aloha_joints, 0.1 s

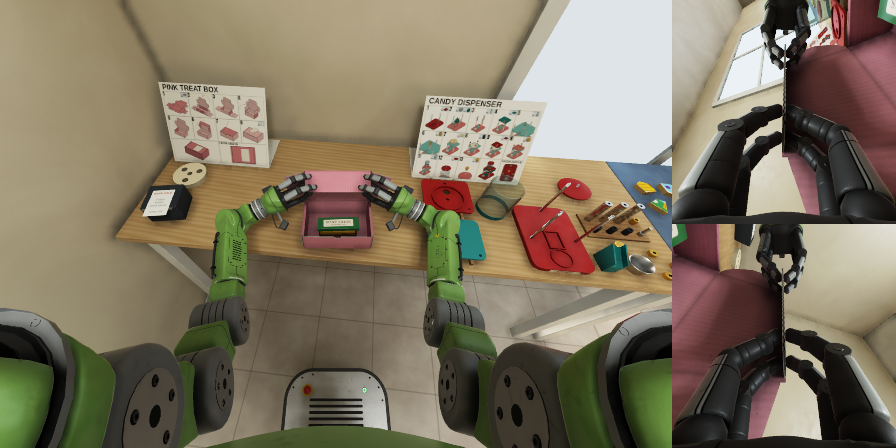R joints 14 10 23 52 131 -94 -90, 630 -86 1052, 44 88 20, -41 0 91, 0, tips 18 -7 147, 18 8 146, -18 8 147, -18 -7 146. L joints 13 11 23 52 131 -94 -91, 631 78 1052, 42 -88 20, 41 0 -91, 0, tips 19 7 146, 18 -8 147, -18 -8 147, -18 7 147. Torso joints 762. Base. Head 0 55. Camera 103 0 1598, 57 0 -82, 0 -100 0
[0.225, 0.189, 0.398, 0.906, 2.280, -1.637, -1.582, 0.00, 0.019, 0.007, 0.146, 0.018, -0.008, 0.147, -0.018, -0.008, 0.147, -0.018, 0.007, 0.147, 0.242, 0.179, 0.400, 0.914, 2.285, -1.643, -1.576, 0.00, 0.018, -0.007, 0.147, 0.018, 0.008, 0.146, -0.018, 0.008, 0.147, -0.018, -0.007, 0.146, 0.762, 0.000, 0.000, 0.000, 0.001, 0.959]

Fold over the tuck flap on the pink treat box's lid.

[0.225, 0.192, 0.396, 0.902, 2.279, -1.639, -1.577, 0.01, 0.019, 0.009, 0.146, 0.018, -0.008, 0.146, -0.018, -0.008, 0.147, -0.018, 0.008, 0.146, 0.243, 0.182, 0.399, 0.911, 2.287, -1.644, -1.573, 0.00, 0.018, -0.009, 0.147, 0.018, 0.008, 0.146, -0.018, 0.010, 0.147, -0.018, -0.008, 0.146, 0.762, 0.000, 0.000, 0.000, 0.001, 0.959]
